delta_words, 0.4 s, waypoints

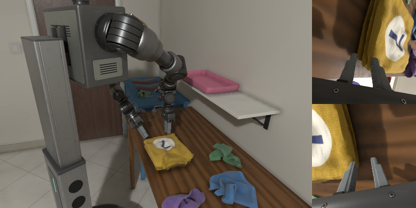R 77 628 1093, 0 98 -20, -35 19 92, 28. L -59 634 1044, 56 72 -41, 28 -63 -72, 28. Base. Camera 699, 0 38 93, 100 -1 0

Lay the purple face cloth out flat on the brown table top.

R left 5 up 10 away 16 tipaway 4 tipleft 1 L left 8 up 10 away 21 tipaway 3 tipleft 1 B500500500
